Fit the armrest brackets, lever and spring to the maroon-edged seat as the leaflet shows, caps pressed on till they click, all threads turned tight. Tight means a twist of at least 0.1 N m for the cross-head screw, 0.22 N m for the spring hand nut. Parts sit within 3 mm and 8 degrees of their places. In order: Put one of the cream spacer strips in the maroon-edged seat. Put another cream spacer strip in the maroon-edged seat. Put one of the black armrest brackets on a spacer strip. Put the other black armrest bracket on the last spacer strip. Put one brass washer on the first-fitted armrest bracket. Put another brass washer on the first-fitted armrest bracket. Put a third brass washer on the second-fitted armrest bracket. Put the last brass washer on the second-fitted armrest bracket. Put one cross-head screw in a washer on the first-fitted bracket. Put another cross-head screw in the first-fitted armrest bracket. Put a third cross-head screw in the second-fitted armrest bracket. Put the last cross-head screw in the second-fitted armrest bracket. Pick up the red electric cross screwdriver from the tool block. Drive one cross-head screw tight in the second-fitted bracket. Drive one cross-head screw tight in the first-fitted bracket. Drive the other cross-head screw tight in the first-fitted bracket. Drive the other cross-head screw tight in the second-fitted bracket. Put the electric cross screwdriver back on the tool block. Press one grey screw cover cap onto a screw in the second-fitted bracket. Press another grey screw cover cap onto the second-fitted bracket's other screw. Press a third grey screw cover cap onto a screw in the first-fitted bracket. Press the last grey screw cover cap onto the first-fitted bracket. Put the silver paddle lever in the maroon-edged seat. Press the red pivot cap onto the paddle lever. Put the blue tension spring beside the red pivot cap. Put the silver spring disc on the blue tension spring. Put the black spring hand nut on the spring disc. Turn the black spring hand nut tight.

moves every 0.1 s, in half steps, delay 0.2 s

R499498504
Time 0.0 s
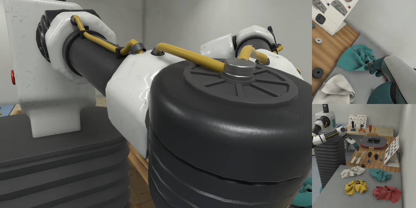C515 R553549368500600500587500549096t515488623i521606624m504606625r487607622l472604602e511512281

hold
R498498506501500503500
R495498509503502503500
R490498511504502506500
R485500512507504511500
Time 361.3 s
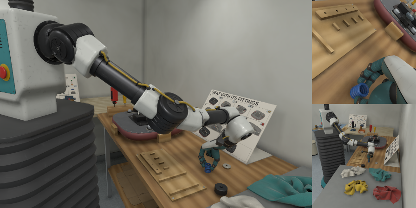C515 R558614434500600500433500574019t515531623i524566625m506565625r490540564l479539558e508541387

R479458524t500508498r500500497l500500498
R462456548m500496499r500500497l500500498
R447460570502502501500t501510497l500500498
R440464583t501511497r500501497l500501498
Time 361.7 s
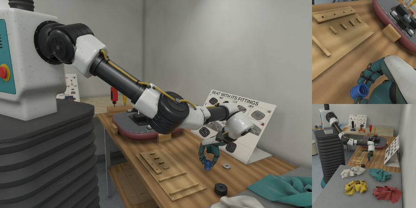C515 R556608437500600500433501574020t515530624i524565625m506564625r490540560l479540555e508540382

R436468590t501510497l500501498
R435468591l500501498
R434468589r500501499
R436466590
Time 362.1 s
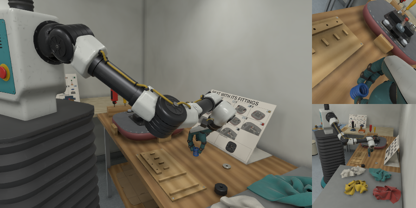C515 R544601454500600500434500575020t515530624i524565625m506564625r490541557l478541552e505544385

R436466590
R436468590r499501499l500501500
R437468588
R437468588
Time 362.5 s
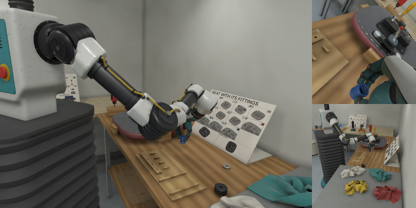C515 R532595472500600500434500575020t515530624i524565625m506564625r490542557l478541551e499552397

R437468588
R437468588
R437466588
R437466586
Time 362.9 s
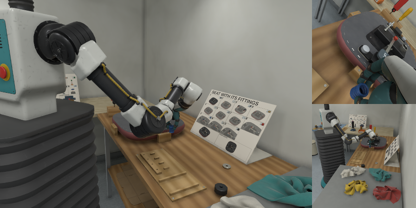C515 R519590491500600500434500575020t515530624i524565625m506564625r490543556l478542551e489558416

R435468587
R437468588
R437468588
R437468588t502511497i499493498m500495498
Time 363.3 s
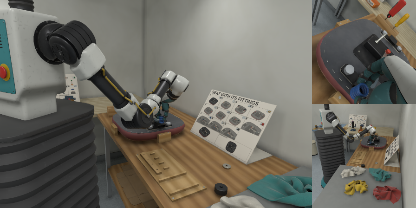C515 R507584509500600500434500575020t515530624i524565625m506564625r490543556l478542551e478557435

R435468587t502513497
R434466589t502515496i499492497m500494497
R437466588
R437468588t501516495i498490497m500493497
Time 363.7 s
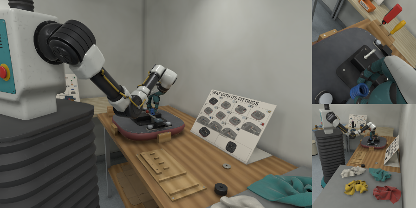C515 R494578527499600500434500575019t515530624i524565625m506564625r490543556l478542551e468549451

R437470586m500493498
R440470578
R453476560
R469484538
